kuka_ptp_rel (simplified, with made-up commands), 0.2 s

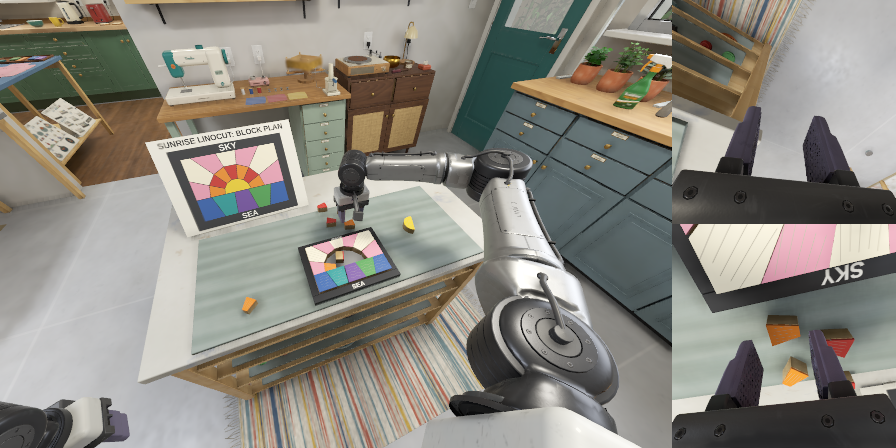R joints 85 86 -92 105 88 -83 61, 414 -532 813, 1 0 -100, 68 74 0, 46. L joints 82 34 -86 102 84 -92 47, 520 132 821, 0 1 -100, 35 94 1, 42. Torso joints 253. Base. Head -60 47. Camera 200 -69 1321, 34 -59 -74, -87 -50 0

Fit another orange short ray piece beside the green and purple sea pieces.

R: PTP_REL {A1 -0.96, A2 -0.20, A3 -0.43, A4 -0.25, A5 -0.41, A6 1.33, A7 0.02}
